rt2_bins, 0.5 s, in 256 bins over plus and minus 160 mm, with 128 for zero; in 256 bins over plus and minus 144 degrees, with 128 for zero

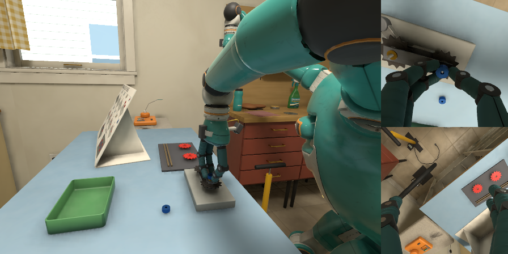R 478 -167 341, 0 0 -100, 0 100 0, 126, tips 0 -75 146, 12 74 147, -12 74 147. L 384 291 74, 1 0 -100, -77 64 0, 11, tips 0 14 146, 12 -15 147, -12 -14 148. Base. Camera 253 725 318, 40 -88 -26, -91 -42 3

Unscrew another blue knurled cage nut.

0 128 128 128 128 128 128 0 128 128 128 128 128 128 128 128 128 127 126 128 128 128 173 255 128 120 124 128 136 126 128 133 125 128 128 128
